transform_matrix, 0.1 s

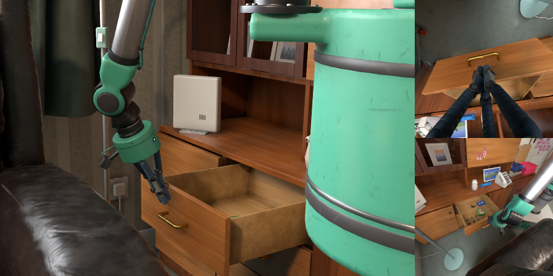R 586 519 116, 29 -31 -90, 31 93 -22, 2. Camera -642 167 574, 95 19 -23, 20 -98 2
matrix: -0.905 0.308 0.292 0.586 0.214 0.926 -0.312 0.519 -0.367 -0.220 -0.904 0.116; gripper: 0.002

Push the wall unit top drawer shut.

matrix: -0.905 0.302 0.301 0.599 0.208 0.929 -0.306 0.507 -0.372 -0.214 -0.903 0.106; gripper: 0.000
